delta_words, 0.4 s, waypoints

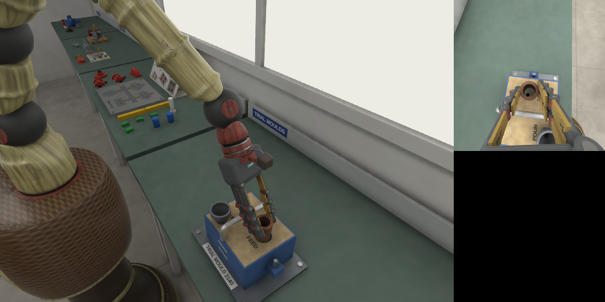R 60 510 405, 28 91 -32, -74 0 -67, 40. Camera 1524, -3 60 80, 100 5 0

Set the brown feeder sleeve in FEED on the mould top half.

R right 4 down 7 away 3 tipaway 0 close 10
